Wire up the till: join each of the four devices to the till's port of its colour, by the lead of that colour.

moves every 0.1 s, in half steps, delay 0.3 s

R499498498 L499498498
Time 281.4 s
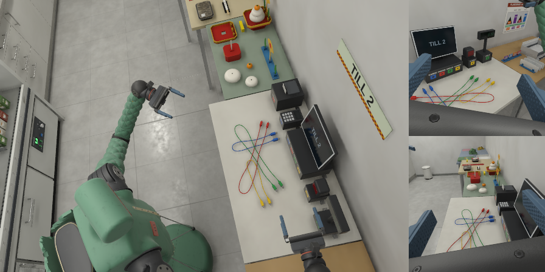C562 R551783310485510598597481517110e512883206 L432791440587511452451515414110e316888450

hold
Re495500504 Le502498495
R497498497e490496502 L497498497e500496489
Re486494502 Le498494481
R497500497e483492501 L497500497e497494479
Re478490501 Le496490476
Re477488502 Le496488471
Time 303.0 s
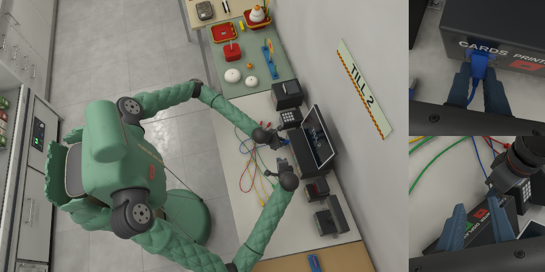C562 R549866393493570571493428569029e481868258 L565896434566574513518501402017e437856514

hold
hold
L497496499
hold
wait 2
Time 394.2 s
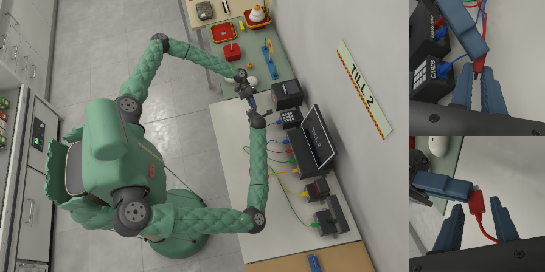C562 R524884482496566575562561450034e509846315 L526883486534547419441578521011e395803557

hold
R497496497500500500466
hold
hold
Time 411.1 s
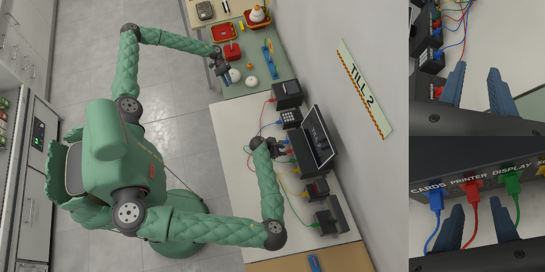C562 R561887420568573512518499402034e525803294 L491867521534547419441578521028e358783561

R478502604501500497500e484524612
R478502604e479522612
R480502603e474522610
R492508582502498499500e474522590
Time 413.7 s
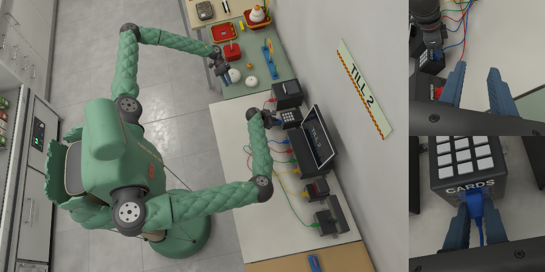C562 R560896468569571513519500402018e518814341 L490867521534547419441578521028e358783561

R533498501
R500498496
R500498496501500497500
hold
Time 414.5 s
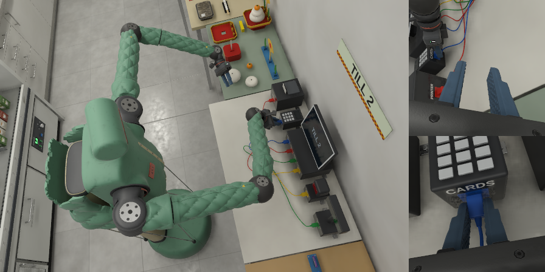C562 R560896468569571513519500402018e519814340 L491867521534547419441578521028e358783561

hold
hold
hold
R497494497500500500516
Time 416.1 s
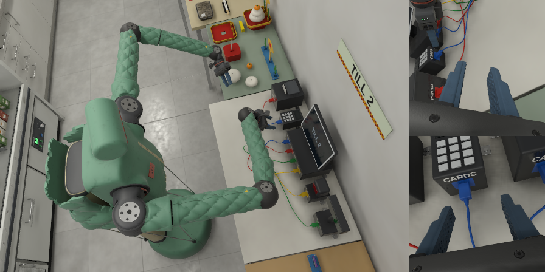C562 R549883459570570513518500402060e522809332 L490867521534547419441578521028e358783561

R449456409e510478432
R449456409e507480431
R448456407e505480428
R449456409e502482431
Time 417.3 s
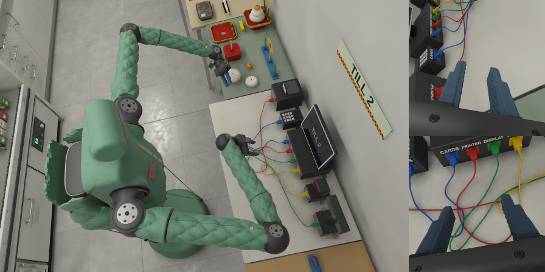C562 R522860410570571513518500402060e526794288 L490867521534547419441578521028e358783561

hold
hold
hold
hold
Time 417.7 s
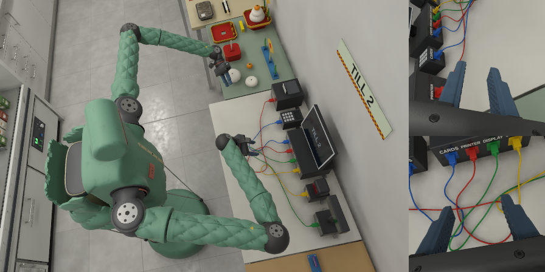C562 R522860411570571512518500402060e526794288 L491867521534547419441578521028e358783561

hold
hold
hold
hold
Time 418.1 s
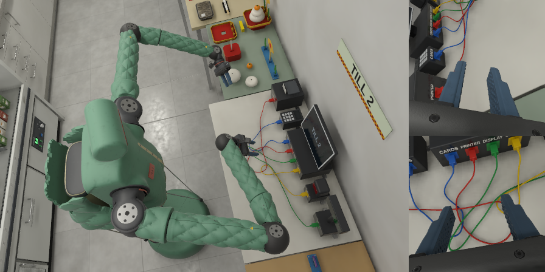C562 R522860411570571512518500402060e526794288 L491867521534547419441578521028e358783561

hold
hold
hold
hold
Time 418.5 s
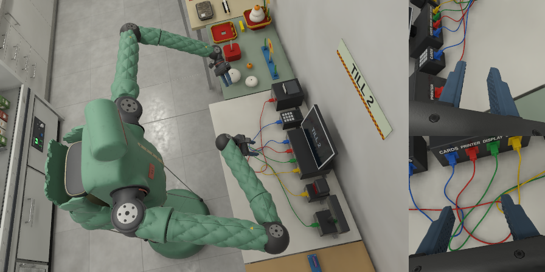C562 R522860411570571512518500402060e526794288 L491867521534547419441578521028e358783561

done
